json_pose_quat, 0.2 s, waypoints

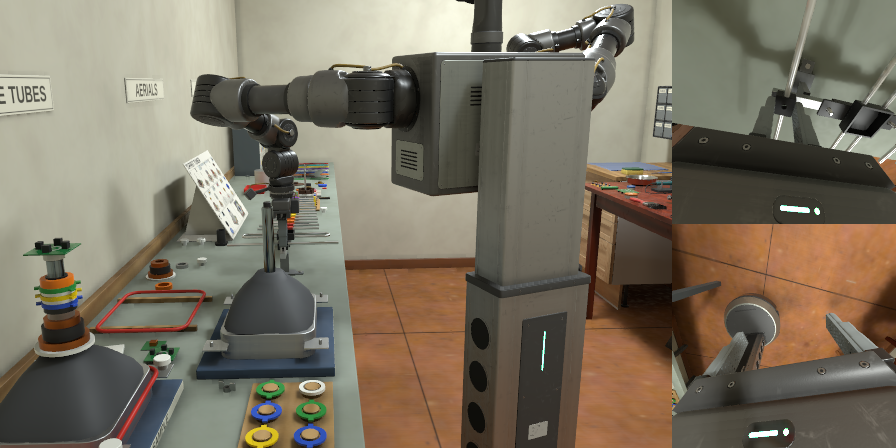R 398 -357 313, 0 -1 -100, 11 -99 1, 110. L 478 325 106, 0 0 -100, 94 -34 0, 25. Base. Camera -1028 754 516, 91 -35 -23, -36 -93 -2
{"right": {"position": [0.398, -0.357, 0.313], "rotation": [0.003, 0.998, 0.057, 0.001], "gripper": 0.110}, "left": {"position": [0.478, 0.325, 0.106], "rotation": [0.001, 0.819, 0.574, 0.000], "gripper": 0.025}, "base": [0.000, 0.000, 0.000]}

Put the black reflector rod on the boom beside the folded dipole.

{"left": {"position": [0.478, 0.325, 0.099], "gripper": 0.000}}
